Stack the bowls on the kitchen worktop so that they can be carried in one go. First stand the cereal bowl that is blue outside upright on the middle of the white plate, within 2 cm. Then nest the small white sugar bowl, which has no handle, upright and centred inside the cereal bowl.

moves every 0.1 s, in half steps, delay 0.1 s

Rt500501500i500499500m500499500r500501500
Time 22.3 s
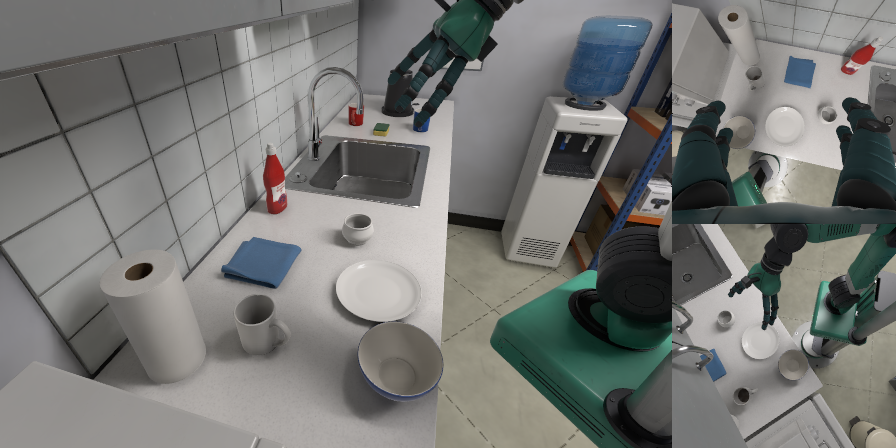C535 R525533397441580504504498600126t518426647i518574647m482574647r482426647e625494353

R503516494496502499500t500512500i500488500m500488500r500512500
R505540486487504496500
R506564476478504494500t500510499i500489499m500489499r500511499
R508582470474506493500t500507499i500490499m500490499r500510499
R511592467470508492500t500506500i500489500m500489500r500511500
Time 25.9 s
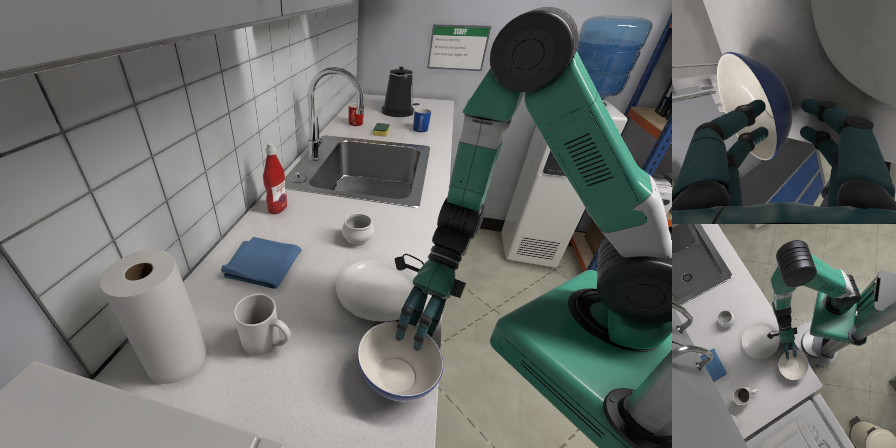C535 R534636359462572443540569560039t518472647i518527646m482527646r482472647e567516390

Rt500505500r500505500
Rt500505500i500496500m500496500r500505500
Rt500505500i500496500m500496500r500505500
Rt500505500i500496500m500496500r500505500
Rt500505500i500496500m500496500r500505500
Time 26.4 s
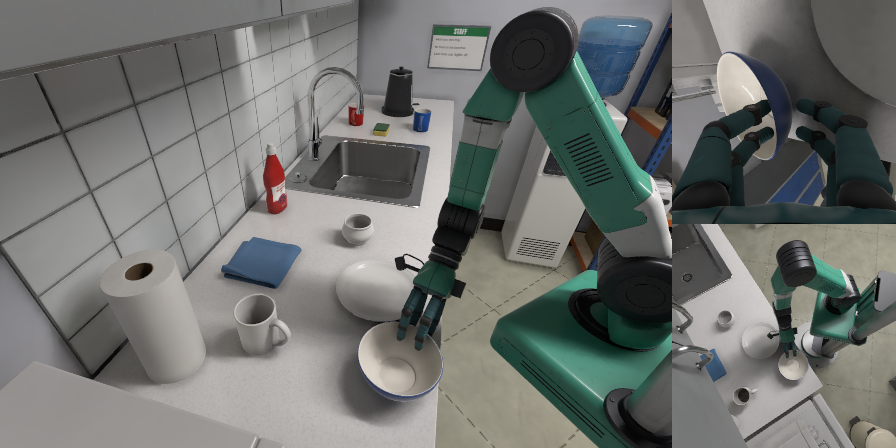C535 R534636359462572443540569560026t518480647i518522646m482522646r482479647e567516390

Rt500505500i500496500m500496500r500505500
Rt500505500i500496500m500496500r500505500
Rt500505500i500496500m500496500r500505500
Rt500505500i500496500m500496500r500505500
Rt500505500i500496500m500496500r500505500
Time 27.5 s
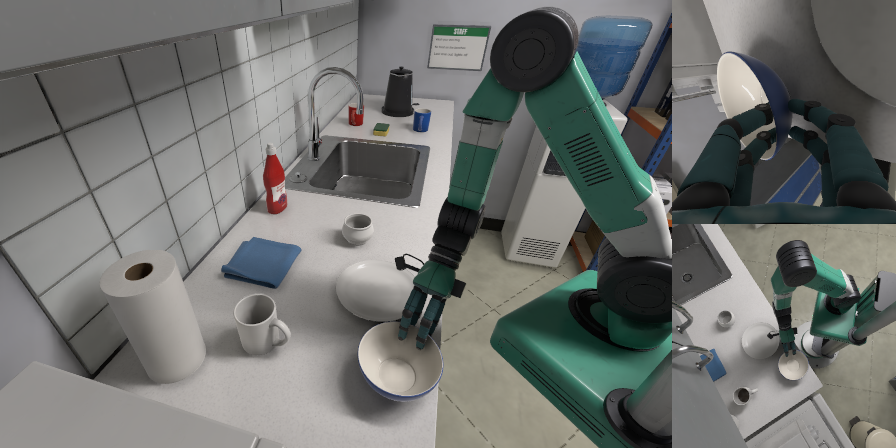C535 R534636359462572443540569560003t518492646i518512647m482513646r482494647e567516390

R500496500t500518491i500476488m500475488r500522487
R500480500
R500464500t500516491m500477489
R500452500t500518490i500475486m500475487r500524485
R500450500t500520488i500472484m500473485r500527483
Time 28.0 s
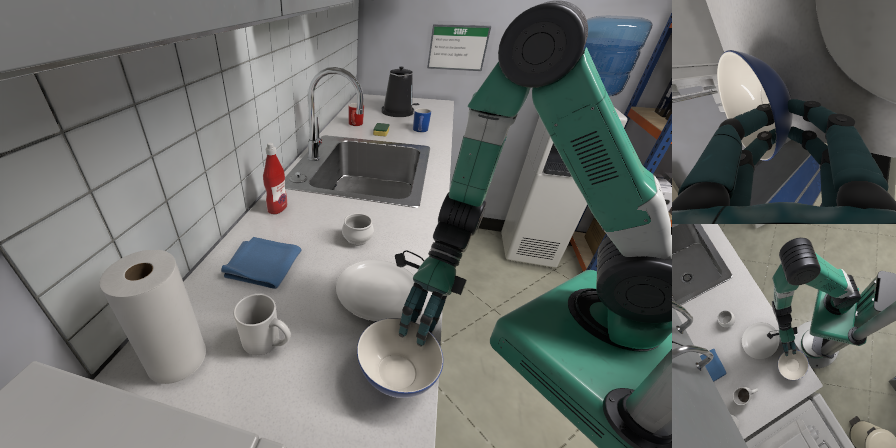C535 R534633359462573443540569560000t518495646i518510645m482510645r482495646e570513387

R500466500t501522486i500470482m500471483r500530479
Rt501524485m500471482r500532477
Rm500472484
hold
R501498501
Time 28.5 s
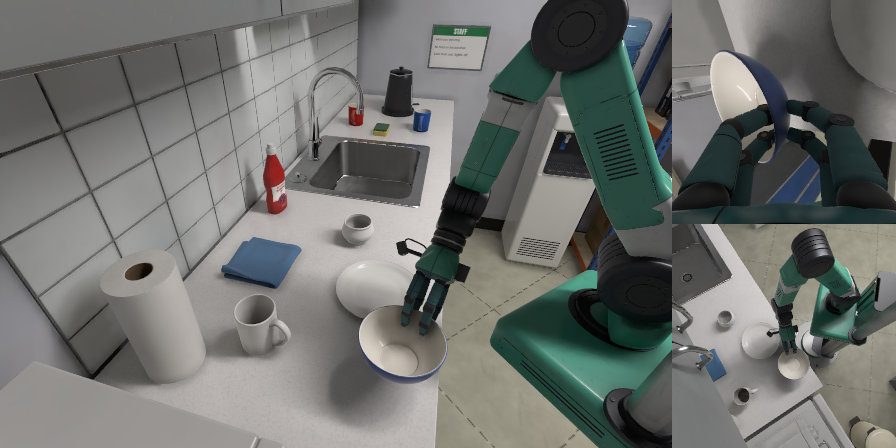C535 R534626359462573443541569560000t518495646i518508644m482508644r482495646e576508384

R499496513499502501500
R493496534500510500500
R490496556500518500500
R488496573501524501500
R492496587501528501500
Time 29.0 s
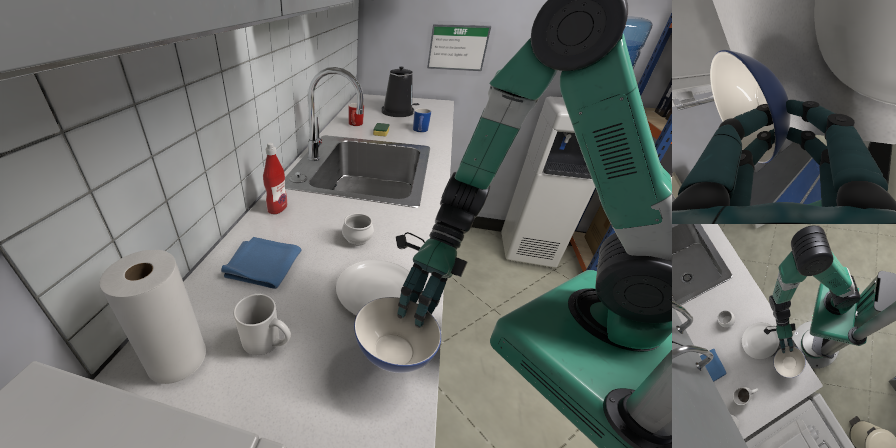C535 R533626365459573446544568558000t518495646i518508644m482508644r482495646e578508386

R495494601501532499500
R502494607501534499500
R508494610503534500500
R513500601503530500500
R516512587503526497500
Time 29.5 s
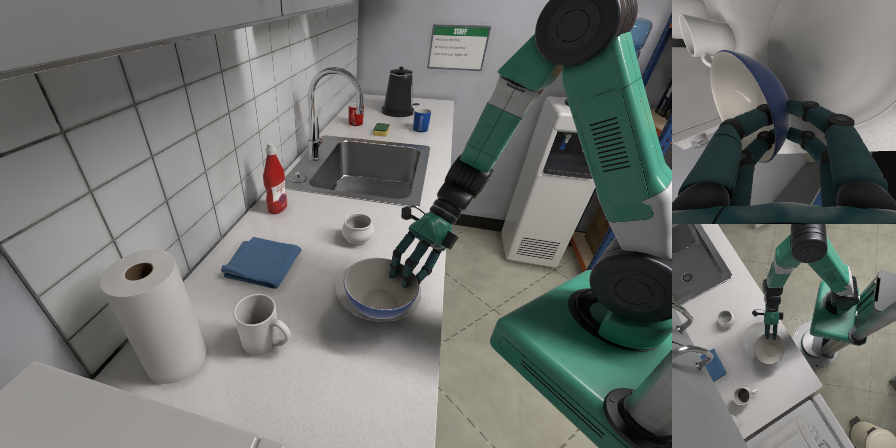C535 R532625389447574459558567546000t518495646i518508644m482508644r482495646e585508395

R513528563501520499500
R509540538500512500500
R505544515t501524484i500472484m500473485r500533476
R502536504
R500522500501500501500
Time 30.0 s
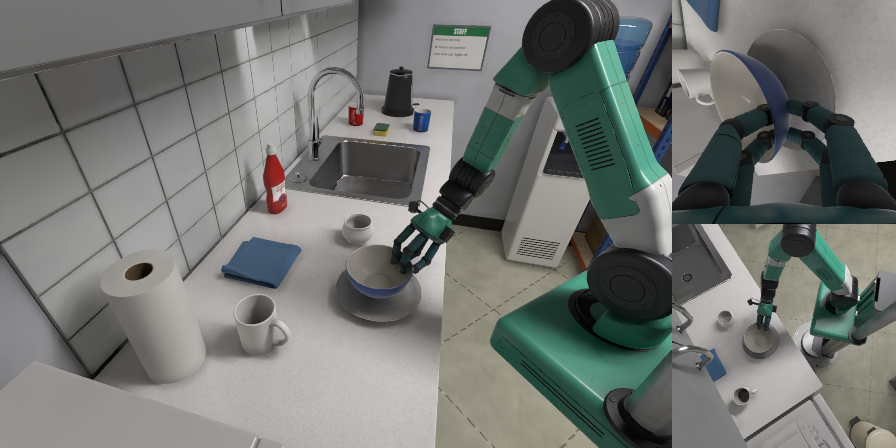C535 R535632406442576470567565536000t518495646i518508644m482508644r482495646e585513405

R500508500
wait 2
R501500499500500500500t500513493i500485493m500486494r500518490
Rt500499500i500499500m500499500r500501500
Rt500498500i500502500m500502500r500498500
R500500500t500496499i500504500m500504500r500497499
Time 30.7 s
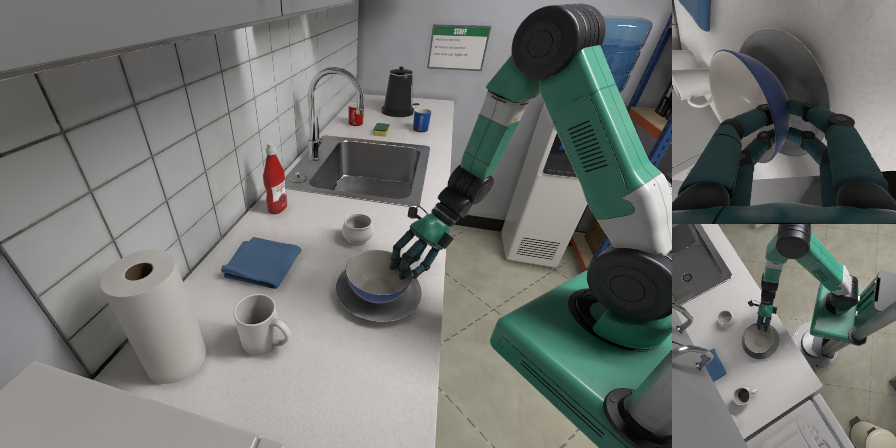C535 R535635406442576471567565537000t518494646i518509644m482508644r482493646e584515407

Rt500488500i500512501m500512501r500488499
Rt500485500i500516502m500517502r500485499
Rt500490500i500511502m500511502r500488500
Rt500497500i500502501m500502501r500495500
Rr500499501
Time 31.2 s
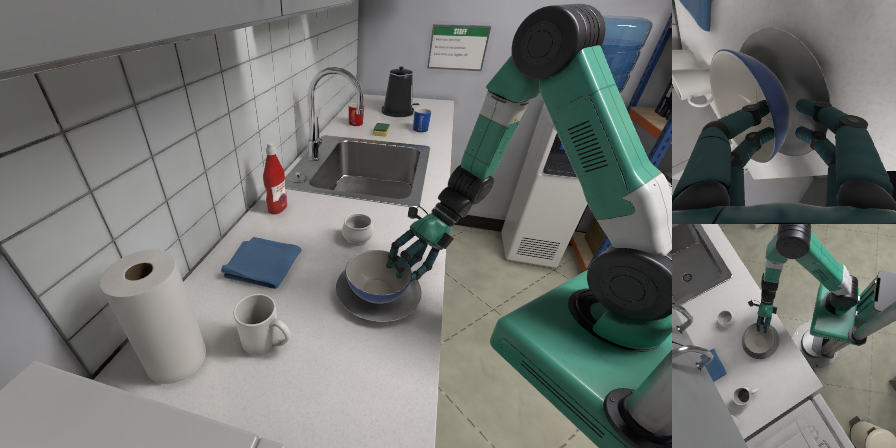C535 R535635406442576470566565537026t518480646i518521646m482521645r482481646e584515407

Rr500501501
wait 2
Rm500500501
R501496501t500493501i500506501m500507501r500493500
R509482505t500481500i500518500m500519500r500481500
R519462509503500500500t500471500i500529500m500529500r500471500
